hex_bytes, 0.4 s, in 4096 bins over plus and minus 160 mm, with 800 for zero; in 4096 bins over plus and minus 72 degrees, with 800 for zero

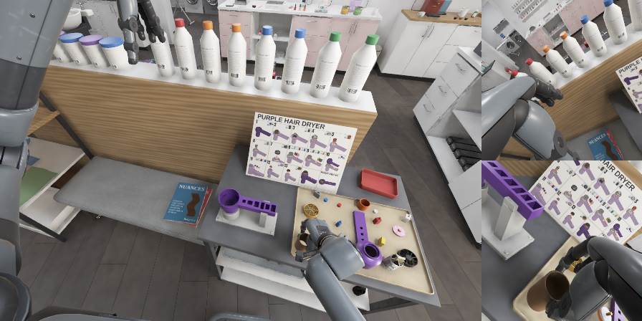R 223 682 251, -1 100 2, 9 -2 100, 27, tips 17 17 123, 26 75 125, 6 45 64, -14 43 57. L -198 154 456, 0 100 0, -10 0 -99, 96, tips 17 13 122, 29 -106 123, 6 -107 125, -18 -107 121. Base. Camera 1625, 0 75 66, 100 0 0

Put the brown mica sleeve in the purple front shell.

82B81E57D80180D7B1E18800800800800800800800800800800800800800800800800800800000800800800800800800800800800800800800800800800
